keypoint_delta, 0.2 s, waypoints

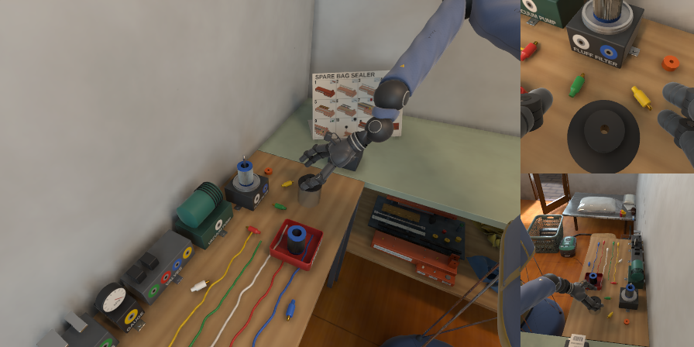R 131 594 705, -73 68 11, 15 0 99, 108, tips 0 -66 176, 15 64 178, -15 64 178. Camera 725, -3 64 76, 100 5 0

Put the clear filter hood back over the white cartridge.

R547513504506500482489502493t500500500i500500500m500500500
